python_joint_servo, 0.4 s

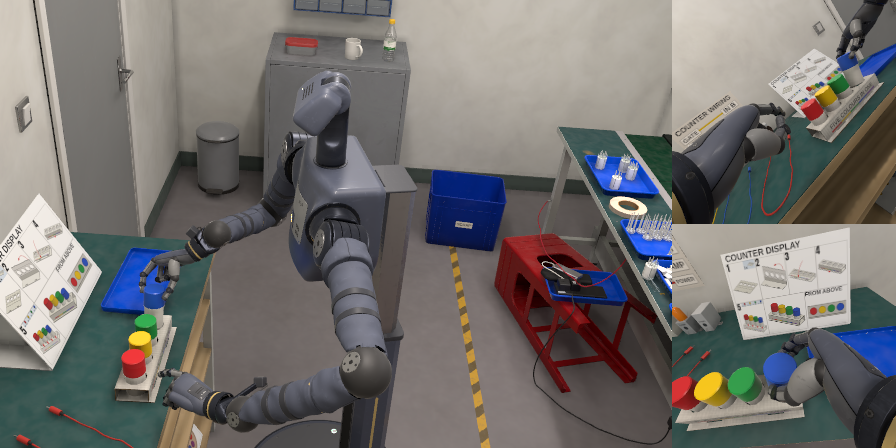R joints 8 33 -41 129 -8 -69 106, 476 -93 141, 40 58 -71, 82 -57 0, 48, tips 16 15 124, 24 77 126, 7 77 125, -11 42 56, -22 42 51. L joints 15 83 -60 110 40 24 19, 439 282 122, 44 -42 -79, -57 54 -61, 0, tips 33 -78 95, 29 -110 121, 5 -40 64, -10 -38 59, -22 -37 54. Torso joints 824. Base. Camera 428 1483 1342, -22 -82 -53, -97 22 7
right.servo_j([0.131, 0.568, -0.714, 2.246, -0.142, -1.206, 1.844])
right.gripper.move(0.048)
right.move_thumb(0.016, 0.015, 0.124)
right.move_index(0.024, 0.077, 0.126)
right.move_middle(0.007, 0.077, 0.125)
right.move_ring(-0.011, 0.042, 0.056)
right.move_little(-0.022, 0.042, 0.051)
left.servo_j([0.267, 1.445, -1.051, 1.917, 0.704, 0.426, 0.330])
left.gripper.move(0.000)
left.move_thumb(0.033, -0.078, 0.095)
left.move_index(0.029, -0.110, 0.121)
left.move_middle(0.005, -0.040, 0.064)
left.move_ring(-0.010, -0.038, 0.059)
left.move_little(-0.022, -0.037, 0.054)
torso.move(0.824)
base.move(0.000, 0.000, 0.000)

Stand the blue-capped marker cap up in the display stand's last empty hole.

right.servo_j([0.189, 0.497, -0.767, 2.149, -0.153, -1.290, 1.771])
right.gripper.move(0.033)
right.move_thumb(0.018, 0.034, 0.121)
right.move_index(0.023, 0.068, 0.124)
right.move_middle(0.006, 0.068, 0.123)
right.move_ring(-0.011, 0.043, 0.056)
right.move_little(-0.021, 0.041, 0.052)
left.servo_j([0.267, 1.446, -1.051, 1.917, 0.705, 0.426, 0.329])
left.move_middle(0.005, -0.040, 0.065)
left.move_little(-0.022, -0.037, 0.055)
